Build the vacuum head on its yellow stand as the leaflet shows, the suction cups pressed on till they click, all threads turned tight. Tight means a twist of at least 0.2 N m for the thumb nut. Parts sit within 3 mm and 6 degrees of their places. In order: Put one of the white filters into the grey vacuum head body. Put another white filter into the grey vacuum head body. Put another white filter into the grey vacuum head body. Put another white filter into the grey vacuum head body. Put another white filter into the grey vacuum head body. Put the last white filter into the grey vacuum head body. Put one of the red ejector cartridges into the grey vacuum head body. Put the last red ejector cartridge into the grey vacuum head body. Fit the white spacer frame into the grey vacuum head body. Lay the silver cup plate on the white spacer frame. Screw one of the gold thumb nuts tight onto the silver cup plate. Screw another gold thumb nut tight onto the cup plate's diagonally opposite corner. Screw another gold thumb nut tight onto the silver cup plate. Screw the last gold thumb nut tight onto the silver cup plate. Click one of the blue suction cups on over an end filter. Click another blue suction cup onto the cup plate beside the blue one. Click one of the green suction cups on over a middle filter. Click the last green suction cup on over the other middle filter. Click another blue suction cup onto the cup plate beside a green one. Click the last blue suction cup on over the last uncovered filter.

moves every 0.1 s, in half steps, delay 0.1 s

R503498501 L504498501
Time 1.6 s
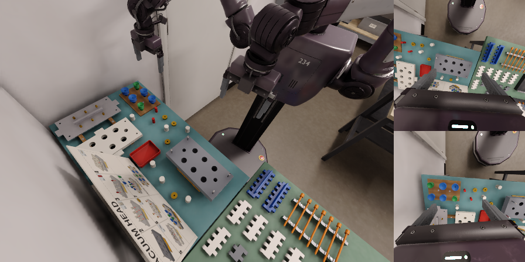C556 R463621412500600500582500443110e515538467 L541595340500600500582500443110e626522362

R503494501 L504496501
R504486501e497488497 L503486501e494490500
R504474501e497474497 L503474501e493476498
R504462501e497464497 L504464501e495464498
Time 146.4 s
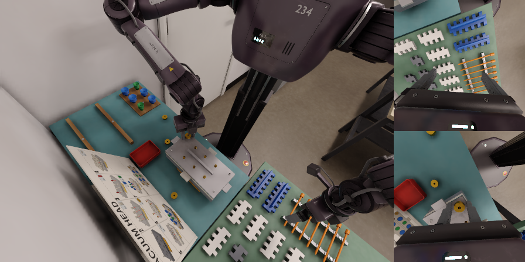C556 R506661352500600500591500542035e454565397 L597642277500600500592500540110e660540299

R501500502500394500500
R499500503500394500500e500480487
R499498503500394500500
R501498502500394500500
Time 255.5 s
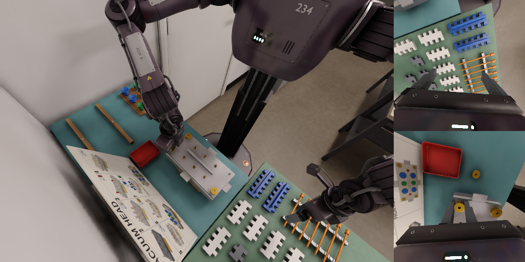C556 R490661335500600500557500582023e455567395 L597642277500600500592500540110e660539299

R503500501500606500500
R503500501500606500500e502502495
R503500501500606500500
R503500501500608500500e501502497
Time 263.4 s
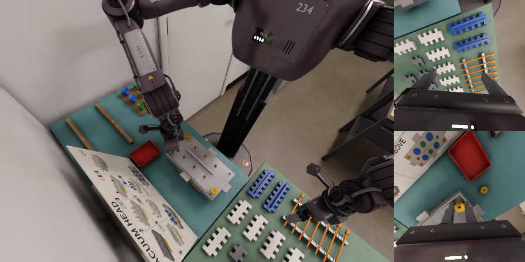C556 R490661335500600500488500599023e455564394 L597642277500600500592500540110e660539299

R503500503500554500500
R503500503500552500500
R503500501500552500500
R503500501500550500500
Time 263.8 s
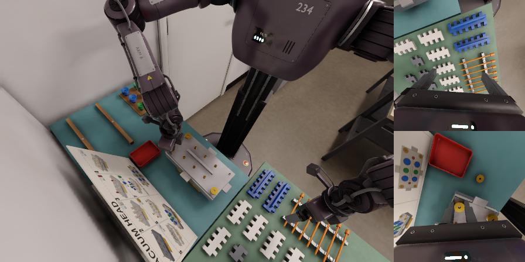C556 R490661335500600500532500595023e455566395 L597642277500600500592500540110e660539299

R503500501500538500500
R503500501500524500500
R503500501500518500500
R503500501500518500500
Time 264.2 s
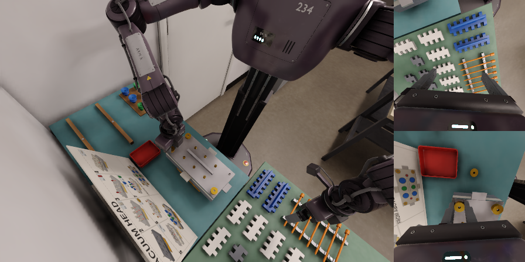C556 R490661335500600500559500581023e456568396 L597642277500600500592500540110e660539299

R503500501500518500500
R501498502500498500500
hold
hold
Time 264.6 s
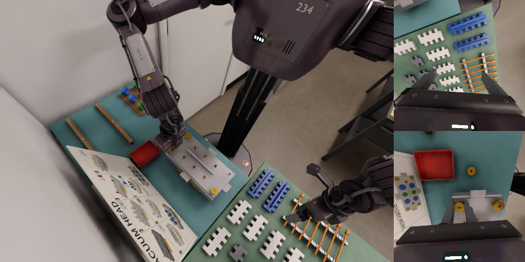C556 R490661335500600500564500577023e456569396 L597642277500600500592500540110e660539299

hold
hold
R501498502500524500500e499488492
R501498502500546500500
R501498502500544500500
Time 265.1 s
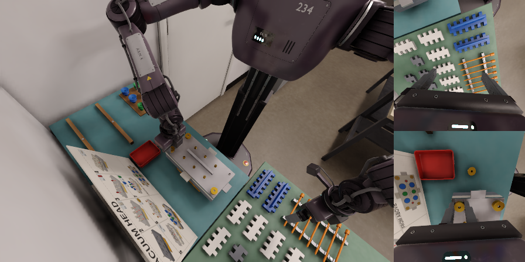C556 R490661335500600500568500573023e455568395 L597642277500600500592500540110e660539299

R501498502500532500500
hold
hold
R501498502500504500500
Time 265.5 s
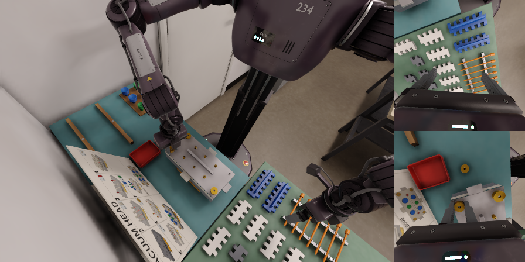C556 R490661335500600500583500556023e456568395 L597642277500600500592500540110e660539299

hold
R501498502498508501500
R501498502498528501500e499496498
R499498503500548500500e499488492
R499498503500546500500
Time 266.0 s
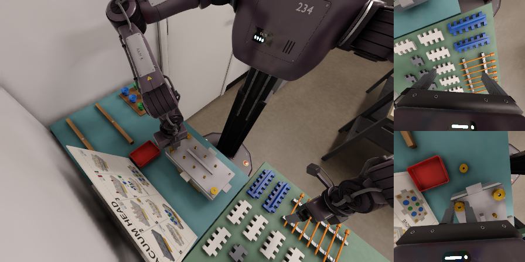C556 R490661335500600500587500549023e456568395 L597642277500600500592500540110e660539299

R501498502500532500500e501496496
R499498503500518500500
hold
hold
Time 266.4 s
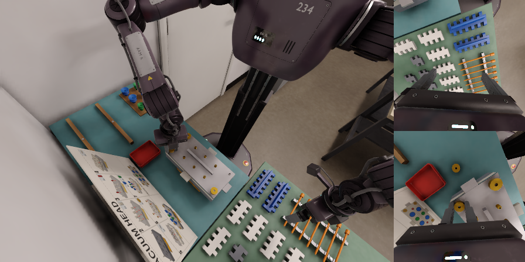C556 R490661335500600500596500528024e455566395 L597642277500600500592500540110e660539299

R499498503500502500512
hold
hold
hold
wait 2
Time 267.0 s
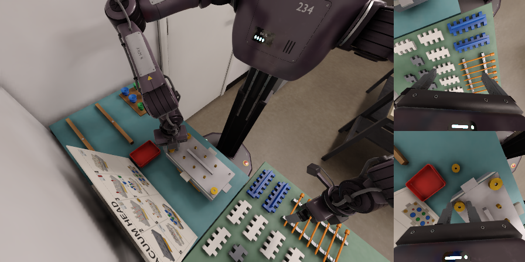C556 R490661335500600500596500527036e455566395 L597642277500600500592500540110e660539299

R501498504
R501486504
R499474503498498501504e495478498
R498464507498488501500e490460497
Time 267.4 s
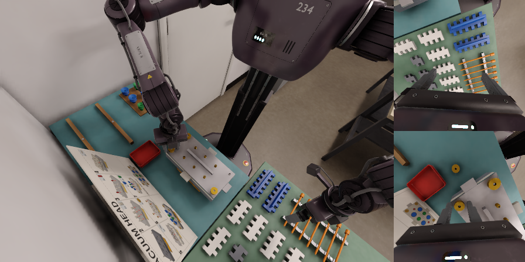C556 R490659335500600500596500527036e455566395 L597642277500600500592500540110e660539299

R497462516500472500500e488454502
R495474517502452499500e492468503
R497490514502436499500e496482501
R497500514500430500500
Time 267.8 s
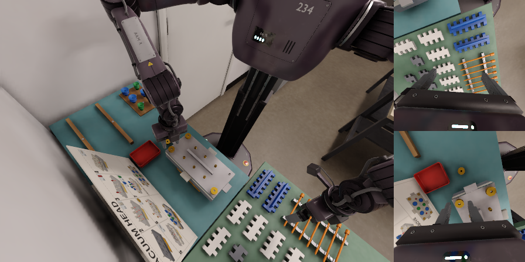C556 R490653338500600500582500558040e453557396 L597642277500600500592500540110e660539299

R495500515500428500500
R495500517500428500500
R495502517500428500500
R495504517500428500500
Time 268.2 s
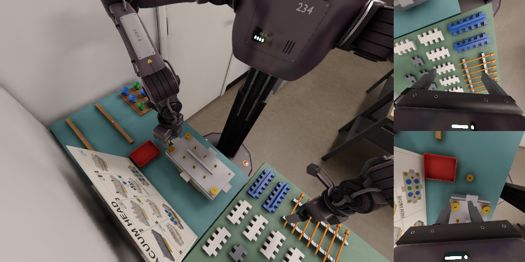C556 R489653341500600500539500592040e452555398 L597642277500600500592500540110e660539299

R495504517500428500500e497486503
R495504517500428500500e496486506
R496504518500428500500
R496504518500430500500
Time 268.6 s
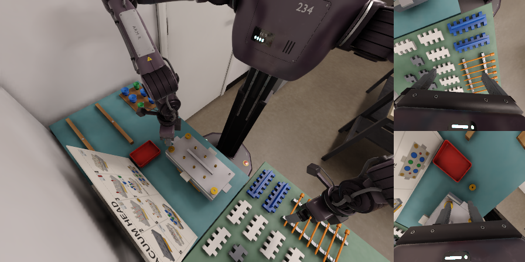C556 R488654344500600500492500600040e451553399 L597642277500600500592500540110e660539299

R495504517500430500500
R495504517500428500500
R495504517497428499500
R494504519500428500500
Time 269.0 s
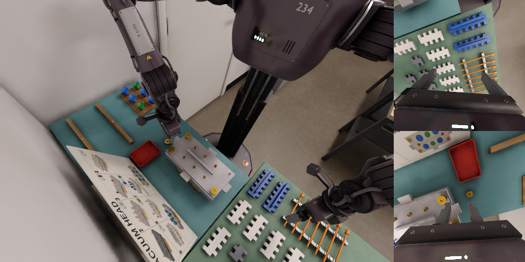C556 R486656347500600500436500577040e450551402 L597642277500600500592500540110e660539299

R496504518500428500500
R495504517500428500500
R495504517500428500500
R495504517500428500500
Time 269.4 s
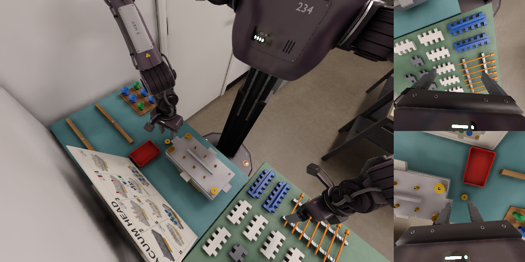C556 R485657350500600500408500538040e450550403 L597642277500600500592500540110e660539299

R495506517498430501500e499486503
R495510517500430500500
R497512514500428500500
R498516511500428500500
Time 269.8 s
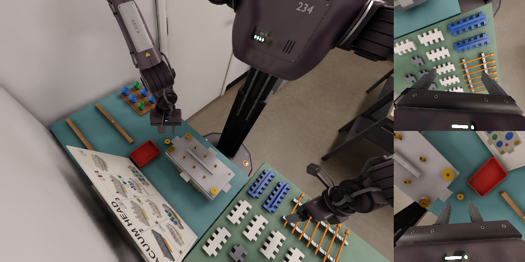C556 R484659353500600500401500485040e450548404 L597642277500600500592500540110e660539299

R496520512500432500500
R496538512500450500500e499524503
R497556514500472500500e501544504
R500560511e504546499
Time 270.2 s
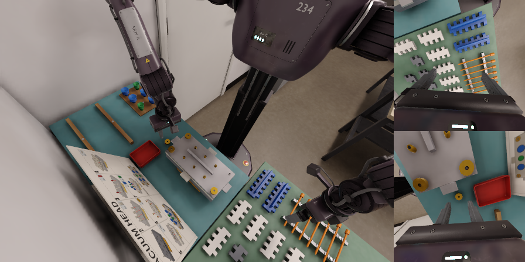C556 R484666356500600500417500445040e450550404 L597642277500600500592500540110e660539299

R499552504e505532490
R501536502
R501520502
R501510504
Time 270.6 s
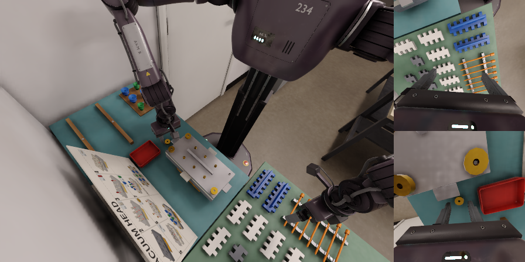C556 R483676356500600500418500443040e451558403 L597642277500600500592500540110e660539299

hold
hold
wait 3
R500498500
hold
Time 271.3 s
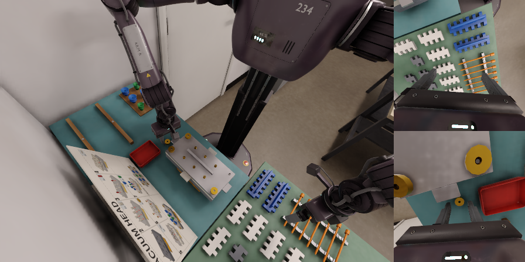C556 R484677356500600500418500443040e451558403 L597642277500600500592500540110e660539299

hold
hold
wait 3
R501508502
R501518504
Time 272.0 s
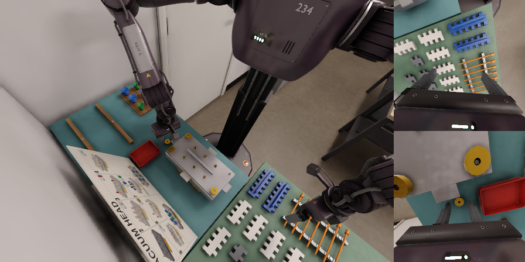C556 R483677356500600500418500443040e451558403 L597642277500600500592500540110e660539299

R501526504
R501528502
R501522502
R499514503500498500460
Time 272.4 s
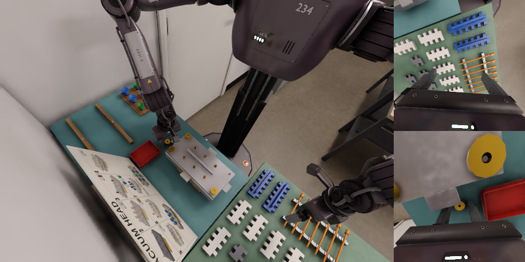C556 R484683356500600500418500443040e452561401 L597642277500600500592500540110e660539299

hold
R501500502
hold
hold
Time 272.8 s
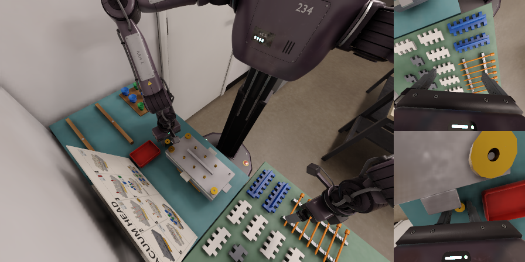C556 R484684356500600500419500442028e452562400 L597642277500600500592500540110e660539299

hold
R501496502
R501486502
R500470500
R502444499
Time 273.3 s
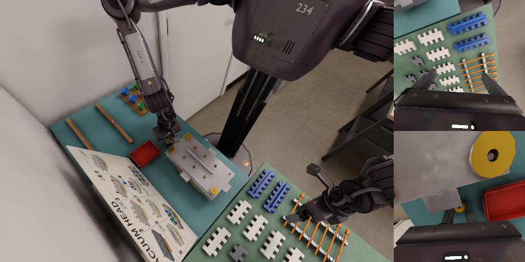C556 R484683356500600500418500442024e452562401 L597642277500600500592500540110e660539299

R508422497
R520410491
R531408480500498500500
R546416468500488500500e506462464
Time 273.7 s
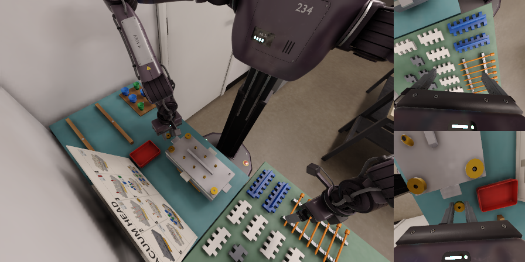C556 R486667355500600500419500442024e450554404 L597642277500600500592500540110e660539299

R562428459500472500500e516466439
R571444449500458500500e525474423
R578460444502450499500e535482409
R581476443500450500500e546490405
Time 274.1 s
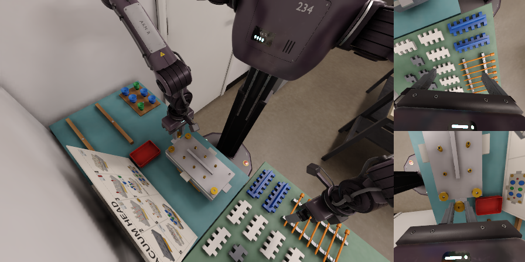C556 R500650344500600500435500424024e455546388 L597642277500600500592500540110e660539299

R585486442500452500500
R587492441500454500500
R585496442499458498500
R585498442497458499500
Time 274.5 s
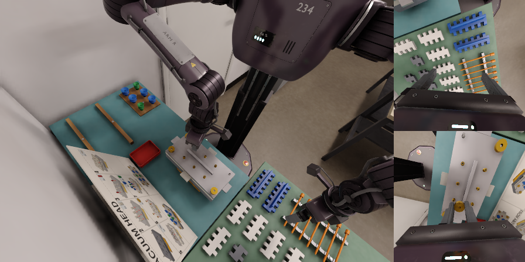C556 R517648332500600500463500407024e465546373 L597642277500600500592500540110e660539299

R581500443498458501500
R578502446498458501500
R571506449499458498500
R554516461499470498500
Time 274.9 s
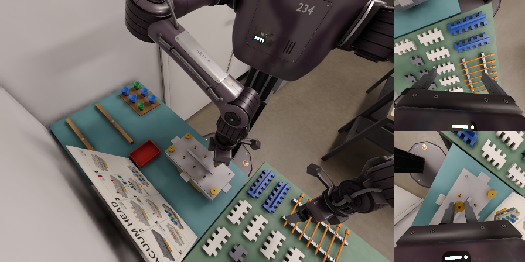C556 R535648319500600500494500400024e481546358 L597642277500600500592500540110e660539299

R537526474498484501500
R519528489
R506524498
R501518502499500498500
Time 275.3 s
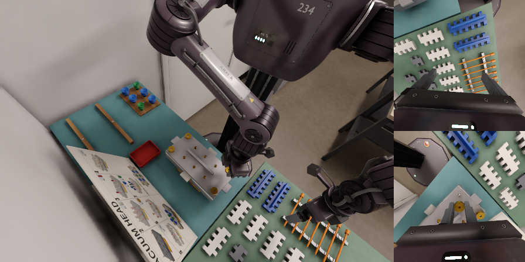C556 R544654312500600500510500400024e493550352 L597642277500600500592500540110e660539299

R499514503
hold
R501500502
hold
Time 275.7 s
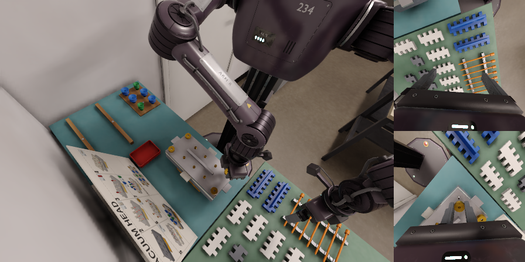C556 R544657312500600500510500400024e493551352 L597642277500600500592500540110e660539299

hold
hold
hold
R498498505
hold
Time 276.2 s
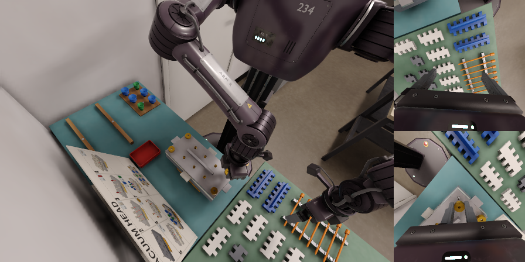C556 R545657312500600500510500400024e493551352 L597642277500600500592500540110e660539299

hold
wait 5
R504500505
R508502504
R510502503
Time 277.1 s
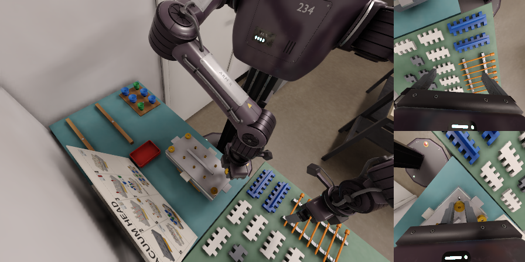C556 R545657312500600500510500400024e493551352 L597642277500600500592500540110e660539299

R510502503
R510502505
R508504504
R503506503
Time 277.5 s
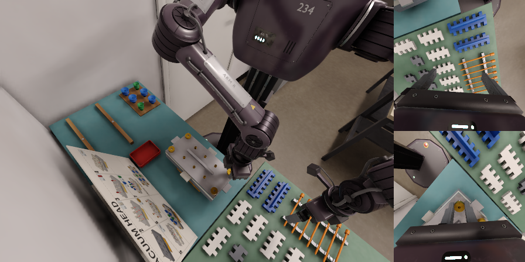C556 R547658312500600500510500400024e495552351 L597642277500600500592500540110e660539299

R499508504
R499510504
R499508503
R499506503
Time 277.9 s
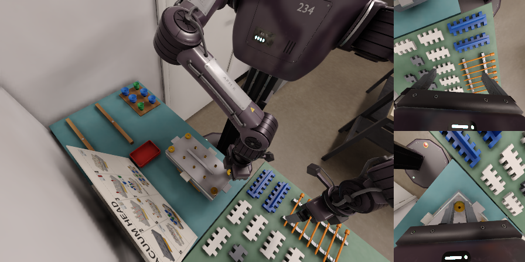C556 R547660312500600500510500400024e495554351 L597642277500600500592500540110e660539299

R499506503
R499504504
R499498503
hold
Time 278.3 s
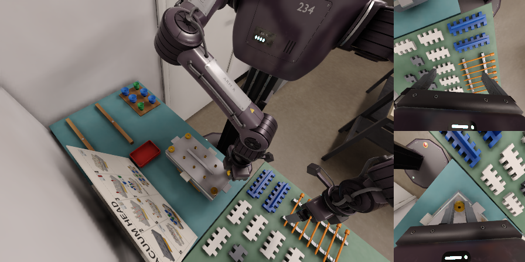C556 R547660312500600500510500400023e496554351 L597642277500600500592500540110e660539299

hold
hold
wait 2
R499498504500526500500
R499498504500556500500
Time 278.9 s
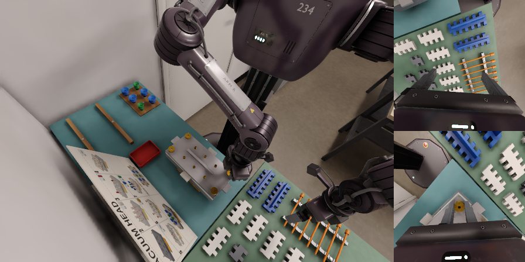C556 R547660312500600500510500400023e496554351 L597642277500600500592500540110e660539299

R499498504500582500500
R499498504500598500500
R499498504500602500500
R499498504500604500500
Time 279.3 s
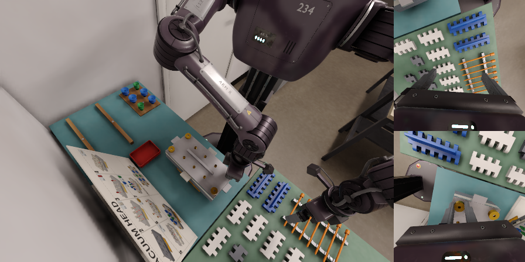C556 R547660312500600500454500411023e494560353 L597642277500600500592500540110e660539299

R499498504500606500500
R499498504500604500500e501514504
R499498504500604500500e506502498
R499498504500606500500e504502499
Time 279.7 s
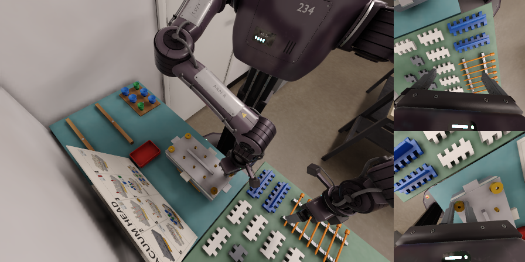C556 R547660312500600500404500471023e493565355 L597642277500600500592500540110e660538299

R499498504500606500500e503508501
R499498504500604500500e504502499
R499498504500604500500e505496496
R499498504500604500500e504500499
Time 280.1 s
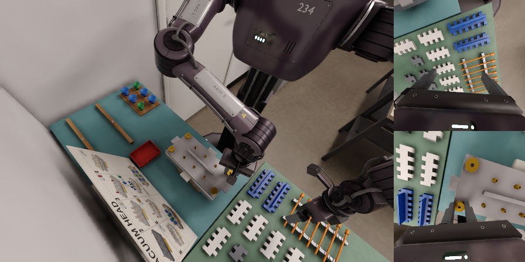C556 R547660312500600500413500549023e493566355 L597642277500600500592500540110e660539299

R499498504500606500500e504498499
R499500504500606500500e504500499
R499500504499604498500e502502499
R499500504499606498500e505498496
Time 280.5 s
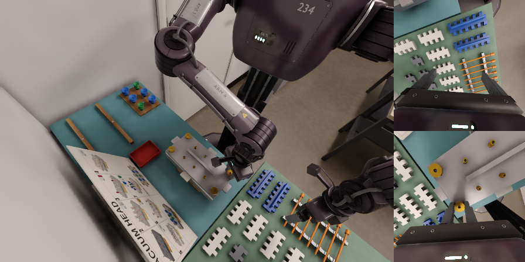C556 R548660312500600500474500597023e493565355 L597642277500600500592500540110e660538299

R499500504500606500500e504502499
R499500504500606500500e504500499
R499500504500604500500e506502498
R499500504500604500500e504502499
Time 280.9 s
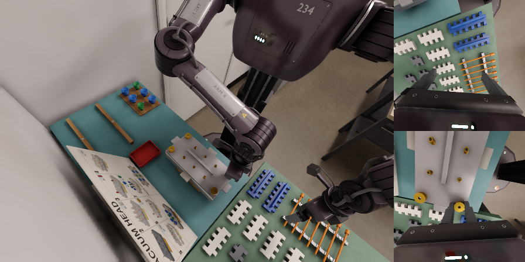C556 R548660312500600500552500585023e493565355 L597642277500600500592500540110e660539299

R499500504500606500500e503506501
R499500504500606500500e503504501
R499500504499606498500
R499500504500598500500e500520506
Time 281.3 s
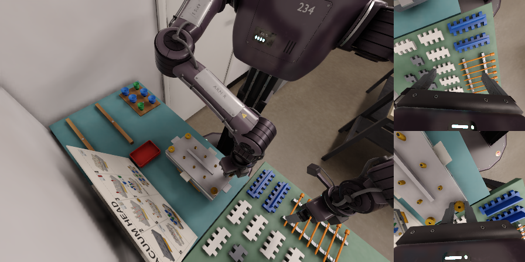C556 R547661312500600500597500522023e493566355 L597642277500600500592500540110e660538299

R499500504500562500500
hold
hold
hold
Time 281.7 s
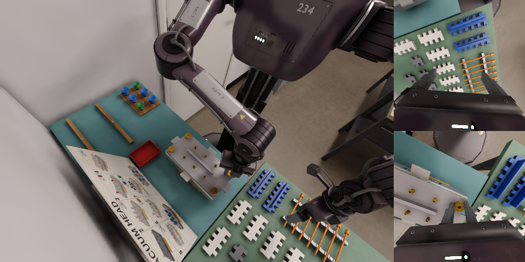C556 R547661312500600500597500476023e493569356 L597642277500600500592500540110e660539299

R499500504499500498512
hold
hold
hold
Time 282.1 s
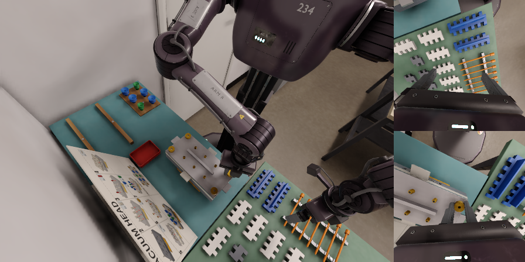C556 R547661312500600500597500475027e492569356 L597642277500600500592500540110e660539299

hold
hold
R500498500500484500500
R501498502500460500500
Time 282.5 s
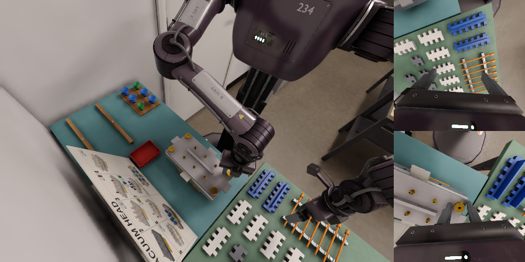C556 R547661312500600500597500477035e492569356 L597642277500600500592500540110e660539299

R499498503500434500500
R499498503500410500500
R499498503500398500500e510464486
R499498504498394501500
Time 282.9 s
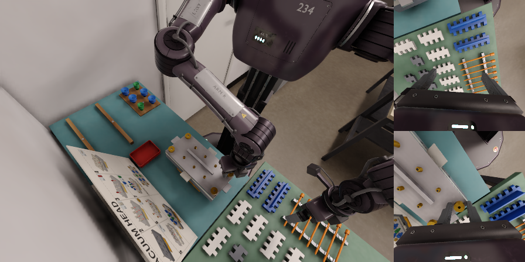C556 R548661312500600500595500532035e493566355 L597642277500600500592500540110e660539299

R499498504498394501500
R499498504500394500500
R499496503500394500500
R501498502500394500500e521464486
